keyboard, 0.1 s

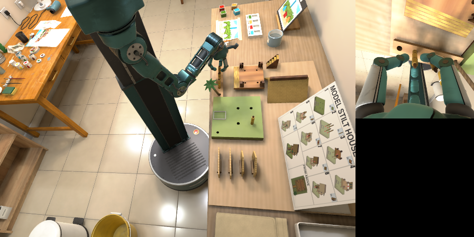R 56 883 865, -1 100 -1, -36 -1 -93, 30, tips 0 -23 152, 20 12 153, -20 12 153. Base. Camera 975, -17 83 53, 98 20 0

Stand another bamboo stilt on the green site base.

-
